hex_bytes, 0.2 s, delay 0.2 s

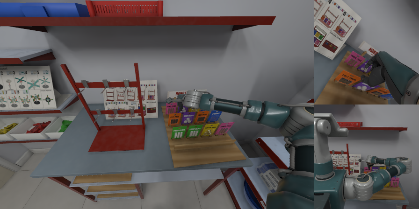R 141 438 517, 0 97 23, 0 -23 97, 14, tips 15 26 124, 15 68 125, 7 43 74, -10 40 66, -22 39 60. Base. Camera 626, 0 63 78, 100 0 0

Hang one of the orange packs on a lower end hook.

800800800800800800D97800800800800800800800800800800800800800800800800800800
